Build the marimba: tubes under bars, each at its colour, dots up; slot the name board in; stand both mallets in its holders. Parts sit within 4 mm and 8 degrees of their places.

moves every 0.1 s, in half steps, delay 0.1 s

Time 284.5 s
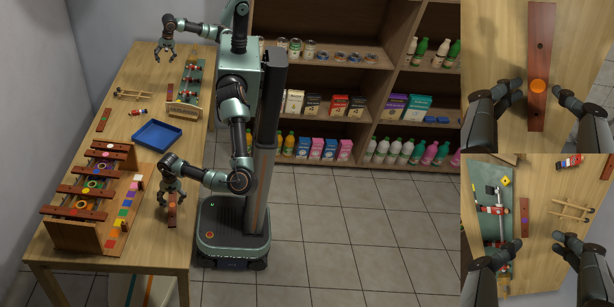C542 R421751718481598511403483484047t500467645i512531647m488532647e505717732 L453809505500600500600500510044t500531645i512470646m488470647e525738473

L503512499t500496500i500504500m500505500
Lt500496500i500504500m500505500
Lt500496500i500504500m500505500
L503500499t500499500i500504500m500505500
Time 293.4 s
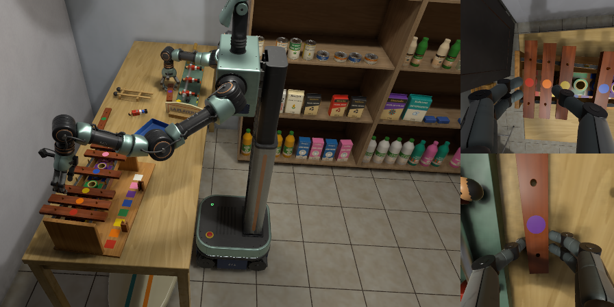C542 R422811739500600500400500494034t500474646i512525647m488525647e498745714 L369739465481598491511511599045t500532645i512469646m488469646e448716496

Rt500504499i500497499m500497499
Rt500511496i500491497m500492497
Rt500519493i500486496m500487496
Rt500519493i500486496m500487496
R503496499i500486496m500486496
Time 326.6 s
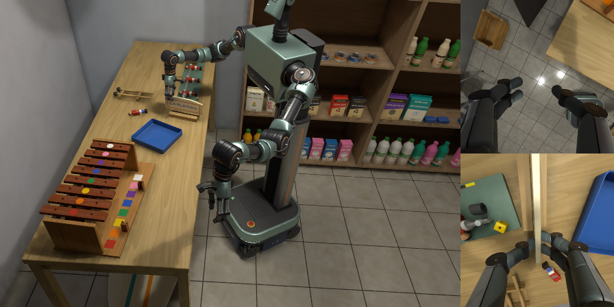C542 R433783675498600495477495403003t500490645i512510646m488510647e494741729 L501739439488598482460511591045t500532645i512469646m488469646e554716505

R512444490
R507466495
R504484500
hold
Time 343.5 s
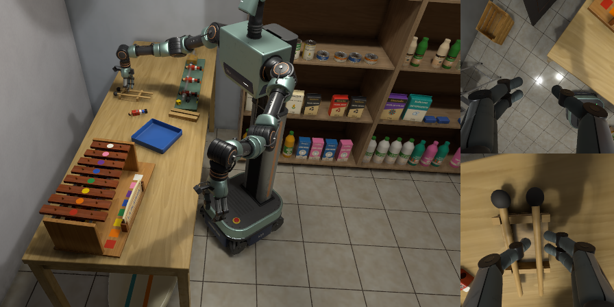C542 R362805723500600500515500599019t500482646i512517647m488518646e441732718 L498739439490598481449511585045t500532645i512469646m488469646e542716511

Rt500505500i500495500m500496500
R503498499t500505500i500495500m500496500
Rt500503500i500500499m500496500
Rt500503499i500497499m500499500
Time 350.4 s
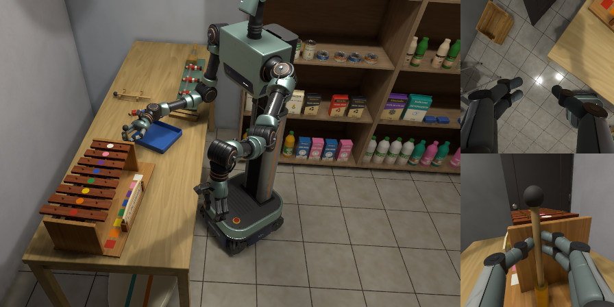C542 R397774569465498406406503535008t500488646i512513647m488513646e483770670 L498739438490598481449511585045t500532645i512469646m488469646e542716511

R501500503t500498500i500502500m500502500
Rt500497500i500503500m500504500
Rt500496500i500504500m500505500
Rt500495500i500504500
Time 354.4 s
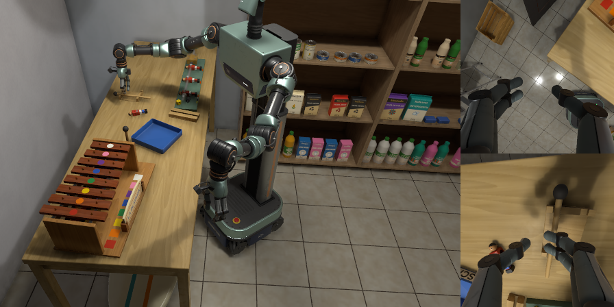C542 R362795705501600493506507600021t500481646i512519647m488519647e441733718 L498739439490598481449511585045t500532645i512469646m488469646e542716511

R496518532511514501500
R501520512
R504514502502500501500
hold
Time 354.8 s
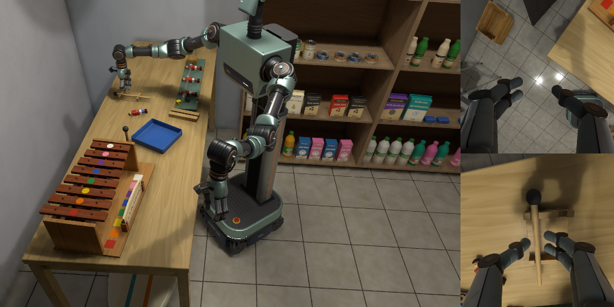C542 R361799711501600500515500599021t500481646i512519647m488519647e440733716 L498739439490598481449511585045t500532645i512469646m488469646e542716511

hold
hold
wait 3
R504498497
hold
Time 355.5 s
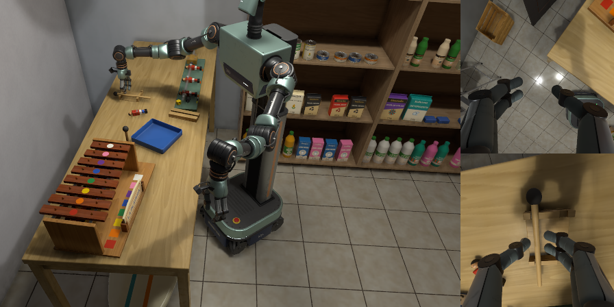C542 R361800711501600500514500599021t500481646i512519647m488519647e440734716 L498739439490598481449511585045t500532645i512469646m488469646e542716511

hold
hold
R503514499
R501532498
R499536497
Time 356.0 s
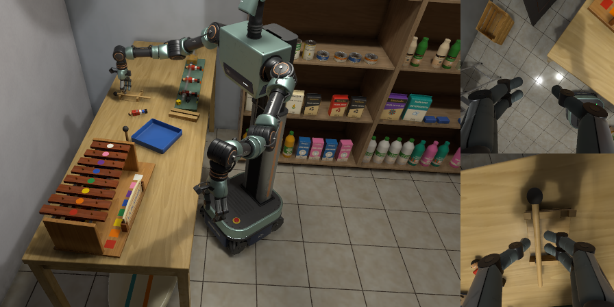C542 R361801711501600500514500599021t500481646i512519647m488519647e440734715 L498739439490598481449511585045t500532645i512469646m488469646e542716511

R500528500501500503500
R502516501
hold
hold
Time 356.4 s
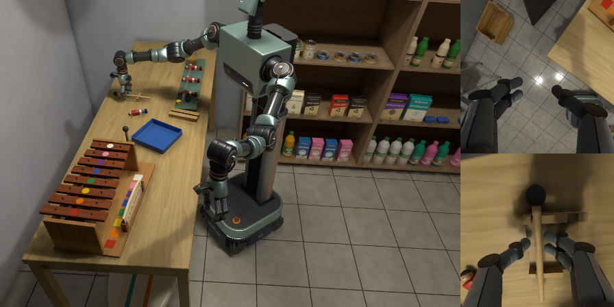C542 R360808710500600500514500599021t500481646i512519647m488519647e439736712 L498739439490598481449511585045t500532645i512469646m488469646e542716511

Rt500505500i500495500m500494500
Rt500506500i500494500
Rm500493500
Rt500506500i500494500m500493500
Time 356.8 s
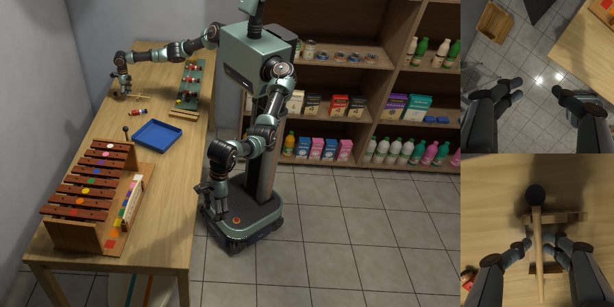C542 R360808710500600500514500599015t500484646i512516647m488515647e439736712 L498739439490598481449511585045t500532645i512469646m488469646e542716511

Rt500503500i500494500m500493499
Rt500502499i500498499m500497498
Rt500505497i500497498m500495497
Rt500509496i500495497m500493497
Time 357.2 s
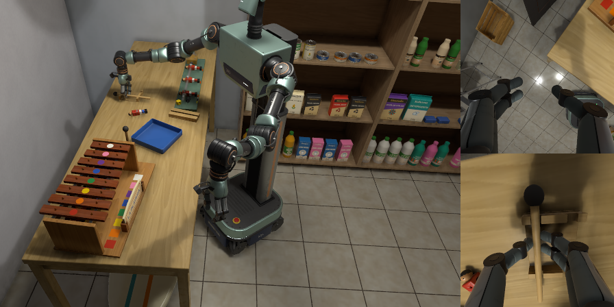C542 R360807710500600500514500599009t500486647i512512648m488512648e439736712 L498739439490598481449511585045t500532645i512469646m488469646e542716511

Rt500511495i500494497m500492497
Rt500510496
hold
Ri500493498
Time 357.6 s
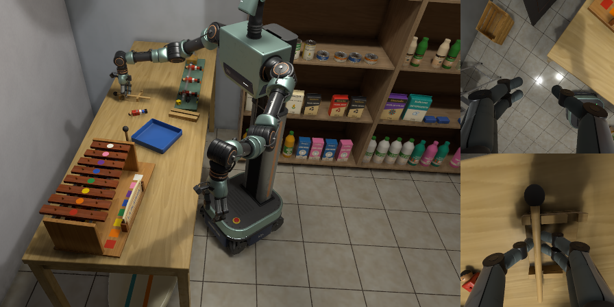C542 R360808710500600500514500599008t500487645i512512646m488512647e439736712 L498739439490598481449511585045t500532645i512469646m488469646e542716511

hold
R503494499
R503480499498500499500
R504464497
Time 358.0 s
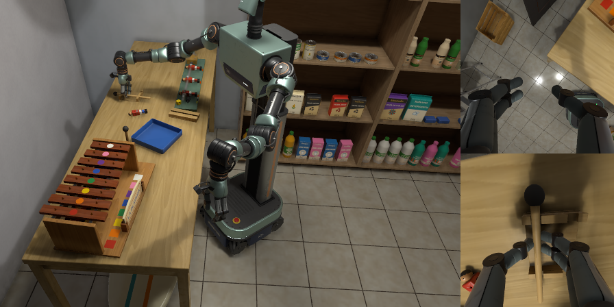C542 R360807710500600500514500599008t500487645i512512647m488512647e440736712 L498739439490598481449511585045t500532645i512469646m488469646e542716511

R501456480495492502500
R502458454489484503500
R502458424483472507500
R502458399477464513500
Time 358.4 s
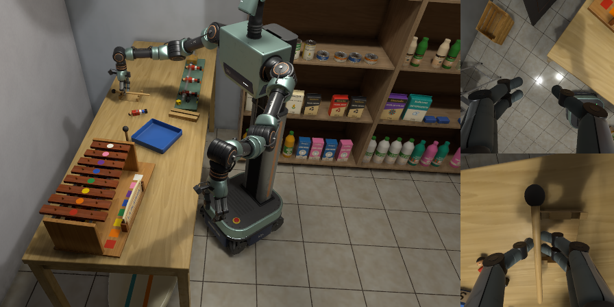C542 R360799705499600496508504600008t500487645i512512647m488512647e440735715 L498739439490598481449511585045t500532645i512469646m488469646e542716511

R504458386476458519500
R508458382474456523500
R509456385474460527500
R509456385474462532500
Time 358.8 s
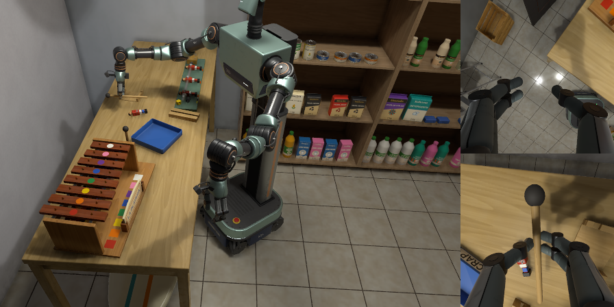C542 R360791681490597478477519595008t500487645i512512647m488512647e443737717 L498739439490598481449511585045t500532645i512469646m488469646e542716511

R513458387474466532500
R514458385473468533500
R513458387472470535500
R514458385471470537500
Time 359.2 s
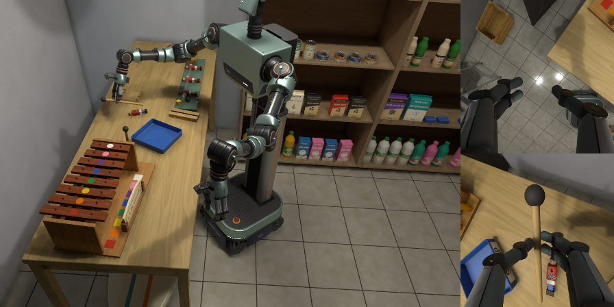C542 R362783659478589459451526583008t500487645i512512647m488512647e446740717 L498739439490598481449511585045t500532645i512469646m488469646e542716511

R513458387471474537500
R515456388472478540500
R517456387471480541500
R522456387469484542500
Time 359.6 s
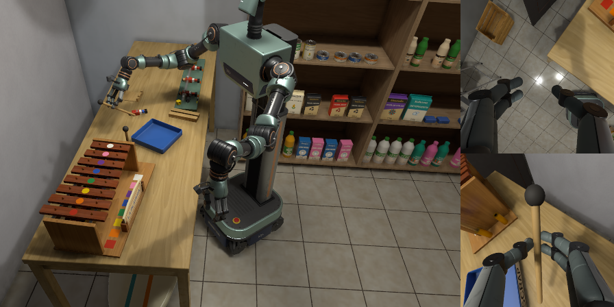C542 R364772630465567434426523563008t500487645i512512647m488512647e450748711 L498739439490598481449511585045t500532645i512469646m488469646e542716511

R523456388466490543500
R523456388466494543500
R523456390468498539500
R521458389470502536500
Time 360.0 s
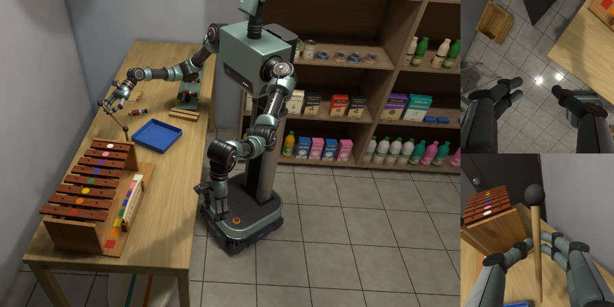C542 R368762604455536418415511552008t500487645i512512647m488512647e458759697 L498739439490598481449511585045t500532645i512469646m488469646e542716511

R520466390472504531500
R519470397476504524500
R517480416482504517500
R514490444487504511500
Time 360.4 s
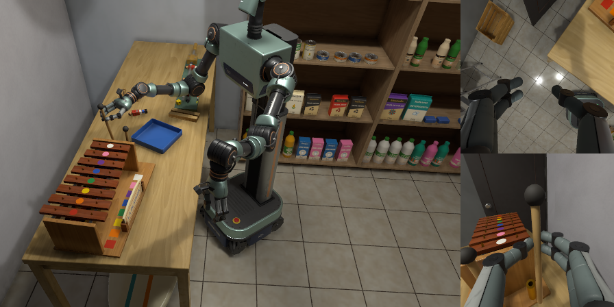C542 R372754579448507415415502552008t500487645i512512647m488512647e467765674 L498739438490598481449511585045t500532645i512469646m488469646e542716511

R509506471
R504516493
R501514503
hold
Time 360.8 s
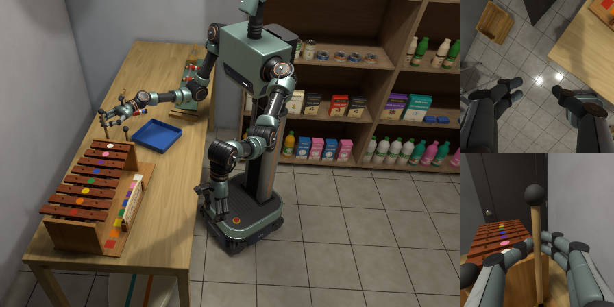C542 R374755571446500416416500554008t500487645i512512647m488512647e470766666 L499739438490598481449511585045t500532645i512469646m488469646e542716511

hold
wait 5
R500496504
hold
hold
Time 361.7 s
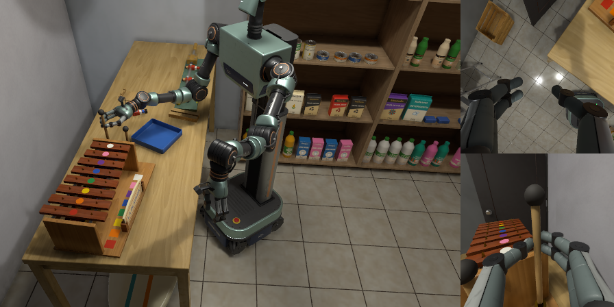C542 R374755571446500416416500554008t500487645i512512647m488512647e470766666 L498739438490598481449511585045t500532645i512469646m488469646e542716511

hold
R499504502
R497510501
R499514502
R501514503
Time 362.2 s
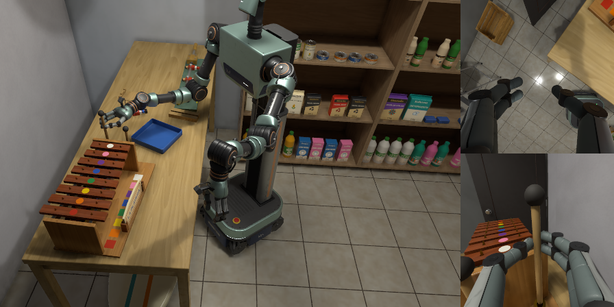C542 R373757571446500416416500554008t500487645i512512647m488512647e470766666 L498739438490598481449511585045t500532645i512469646m488469646e542716511

R501514503
R501512503t500508497i500492497
hold
hold
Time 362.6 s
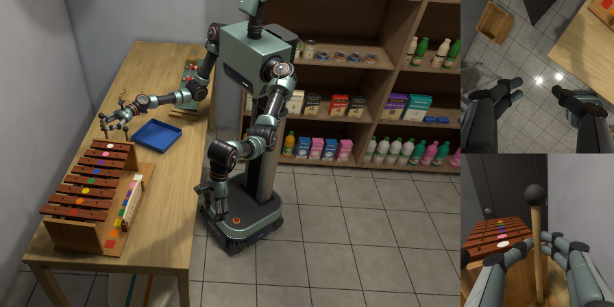C542 R373760571446500416416500554008t500487645i512512647m488512647e470766666 L498739438490598481449511585045t500532645i512469646m488469646e542716511

hold
R505510503499500502500
R507526504498500504500
R505546503498500504500
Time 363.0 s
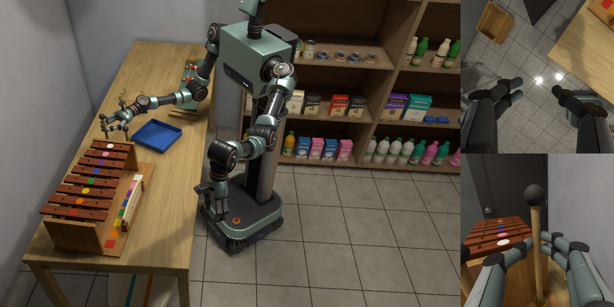C542 R374762571446500416416500554008t500487645i512512647m488512647e470766666 L498739438490598481449511585045t500532645i512469646m488469646e542716511

R501556503
R501548503
R501532503t500506498i500494498m500494498
R501516503t500502499i500498499m500498499
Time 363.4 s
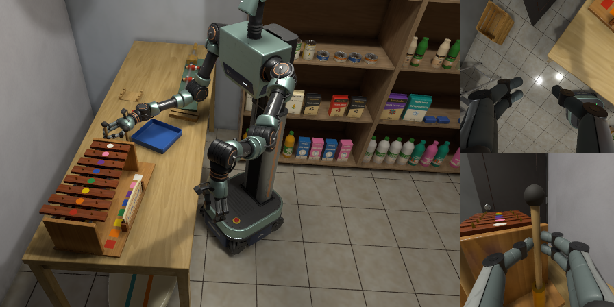C542 R374773571446498416416499554008t500487645i512512647m488512647e471766666 L498739438490598481449511585045t500532645i512469646m488469646e542716511

Rt500499500i500501500m500501500
R502498501t500498500i500502500m500502500
Rt500497500i500504500m500504500
R501498503t500496500i500504500m500504500
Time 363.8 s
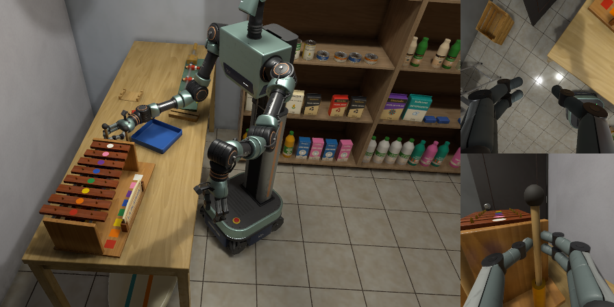C542 R374775571446498416416499554012t500485646i512513647m488513647e471766665 L498739438490598481449511585045t500532645i512469646m488469646e542716511

Rt500495500i500505500m500506500
Rt500497500
hold
Rm500501500
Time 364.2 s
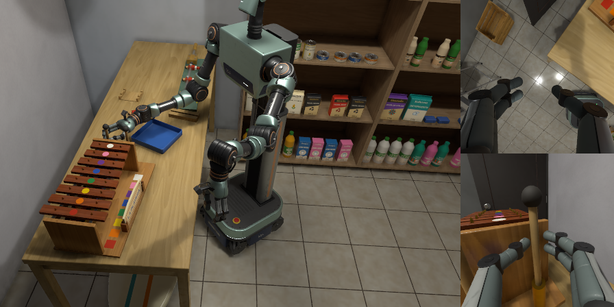C542 R374775571446498416416499554021t500480646i512518647m488519647e471766665 L498739438490598481449511585045t500532645i512469646m488469646e542716511

hold
hold
hold
hold
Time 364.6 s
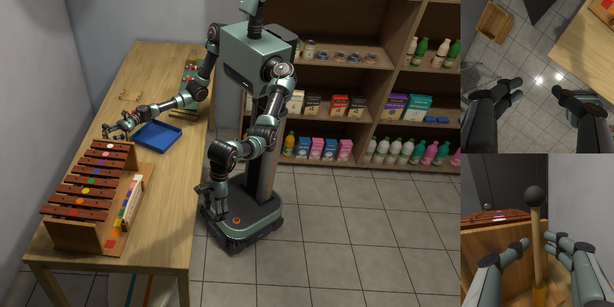C542 R374775571446498416416499554022t500480646i512519647m488519647e471766665 L498739438490598481449511585045t500532645i512469646m488469646e542716511

hold
hold
R509498516
R520496531502500501500
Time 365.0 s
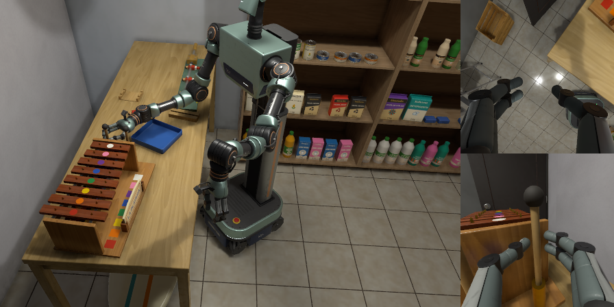C542 R374775571446498416416499554022t500480646i512519647m488519647e471766665 L498739438490598481449511585045t500532645i512469646m488469646e542716511

R523496542
R520492547t500497500i500503500m500503500
R507486558t500488500i500512500m500511500
R492478566
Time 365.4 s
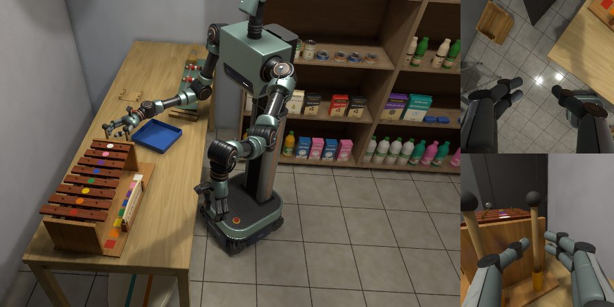C542 R378774579446499416416498554023t500480646i512519647m488520647e475769673 L499739438490598481449511585045t500532645i512469646m488469646e542716511

R485476567
R487478563m500504499
R491482547
R496488529
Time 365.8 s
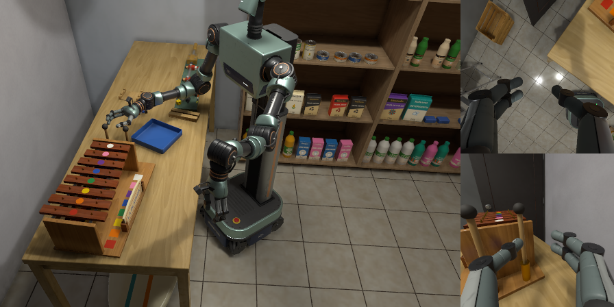C542 R375770594446499416416498554045t500468646i512530647m488530647e473768686 L498739439490598481449511585045t500532645i512469646m488469646e542716511

R500494513m500501500
hold
hold
R501498503
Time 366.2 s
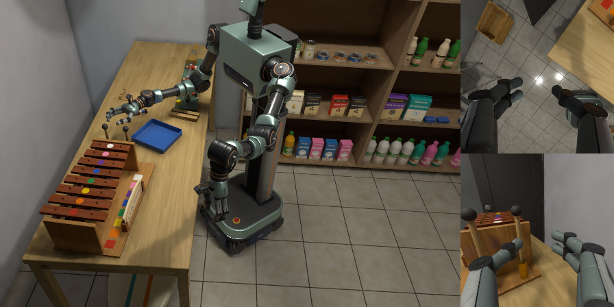C542 R375769596446499416416498554045t500468646i512531647m488531647e473767690 L498739438490598481449511585045t500532645i512469646m488469646e542716511

hold
hold
hold
hold
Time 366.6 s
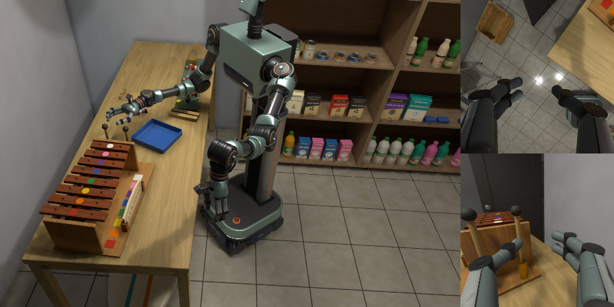C542 R375769597446499416416498554045t500468646i512531647m488531647e473767690 L498739439490598481449511585045t500532645i512469646m488469646e542716511

hold
hold
hold
hold
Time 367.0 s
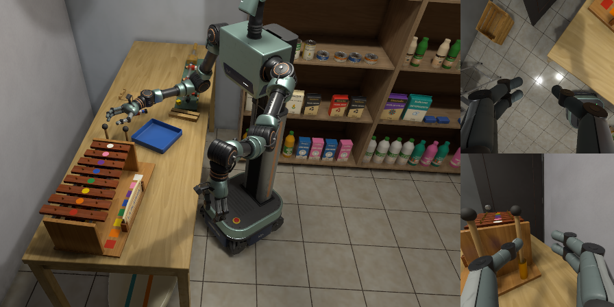C542 R375769596446499416416498554045t500468646i512531647m488531647e473767690 L498739438490598481449511585045t500532645i512469646m488469646e542716511

done
